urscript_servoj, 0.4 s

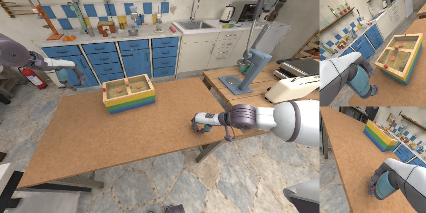R joints 88 89 -95 137 46 -33 28, 454 -301 28, 0 0 -100, 80 60 1, 6, tips 22 43 154, 30 68 154, 5 71 156. L joints 102 67 -71 108 75 -62 20, 743 320 240, 0 0 -100, -92 38 0, 36, tips 21 -30 153, 29 -86 154, 6 -86 154. Torso joints 449. Base. Head -12 50. Camera 207 -16 601, 63 -13 -77, -21 -98 0
servoj([1.5332, 1.5613, -1.6613, 2.3915, 0.8080, -0.5775, 0.4830]) # right
rq_move(242) # right
set_thumb([0.022, 0.043, 0.154]) # right
set_index([0.030, 0.068, 0.154]) # right
set_middle([0.005, 0.071, 0.156]) # right
servoj([1.7830, 1.1640, -1.2414, 1.8829, 1.3043, -1.0888, 0.3448]) # left
rq_move(179) # left
set_thumb([0.021, -0.030, 0.153]) # left
set_index([0.029, -0.086, 0.154]) # left
set_middle([0.006, -0.086, 0.154]) # left
set_torso([0.449])
set_base([0.000, 0.000, 0.0000])
set_head([-0.2086, 0.8734])

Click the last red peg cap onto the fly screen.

servoj([1.5616, 1.5855, -1.6123, 2.4227, 0.9077, -0.6221, 0.4307]) # right
rq_move(255) # right
set_thumb([0.022, 0.056, 0.150]) # right
set_index([0.030, 0.063, 0.152]) # right
set_middle([0.006, 0.065, 0.153]) # right
